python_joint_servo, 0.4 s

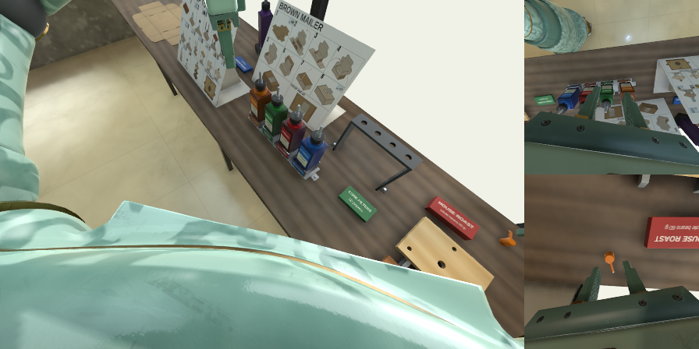R joints 81 86 -106 64 124 -73 19, 330 -683 74, 0 0 -100, 39 92 0, 40. L joints 104 36 -81 93 143 -129 44, 499 178 333, 0 0 -100, 87 49 0, 40. Torso joints 352. Base. Camera 121 13 566, 42 10 -90, 22 -97 0
right.servo_j([1.420, 1.496, -1.843, 1.124, 2.159, -1.282, 0.335])
right.gripper.move(0.040)
left.servo_j([1.812, 0.627, -1.409, 1.619, 2.502, -2.256, 0.767])
left.gripper.move(0.040)
torso.move(0.352)
base.move(0.000, 0.000, 0.000)

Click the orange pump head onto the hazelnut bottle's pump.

right.servo_j([1.359, 1.462, -1.865, 1.072, 2.189, -1.198, 0.267])
left.servo_j([1.812, 0.626, -1.410, 1.617, 2.502, -2.256, 0.767])
